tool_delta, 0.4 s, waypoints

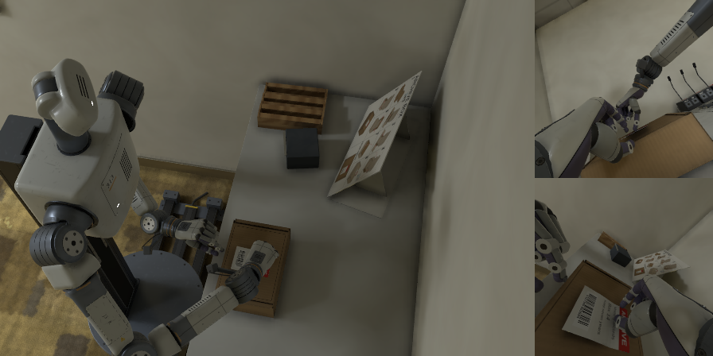R -62 1692 766, 12 95 29, 36 -31 88, 6, tips 15 32 124, 15 62 125, 6 43 74, -10 40 66, -21 39 60. L -196 1687 786, 79 47 -39, -47 87 10, 14, tips 15 -26 124, 15 -67 125, 7 -44 74, -10 -40 66, -22 -39 60. Camera 1793, -2 85 52, 100 3 0

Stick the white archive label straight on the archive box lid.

R502497508500501500509t501491502i500501500m500500499r500500499l500500500 L496518495484518521499t500500500i500500500m500500500l500500500
